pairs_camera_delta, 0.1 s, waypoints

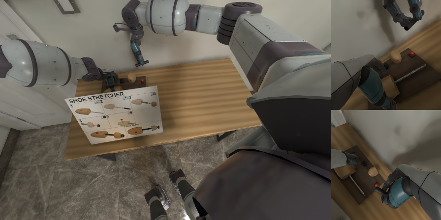R -149 -296 783, 25 83 49, -35 -40 85, 11, tips 22 43 153, 30 73 154, 6 74 154. L -323 -149 823, 8 58 81, 10 80 -59, 97, tips 22 1 153, 30 -116 155, 6 -117 154. Base. Camera 749, 0 -46 -89

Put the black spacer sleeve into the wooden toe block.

R: position x=+0 y=+0 z=+0 grip=-11 thumb thumb_x=+2 thumb_y=+14 thumb_z=-5 index index_x=+0 index_y=-10 index_z=-4 middle middle_x=+0 middle_y=-5 middle_z=-2 | L: position x=-1 y=+4 z=+10 rotation rx=+0.3 ry=-0.1 rz=+0.0 grip=+1 index index_x=+0 index_y=-1 index_z=+0 middle middle_x=+0 middle_y=+0 middle_z=+0 | base forward=+0 left=+0 turn_left=+0.0
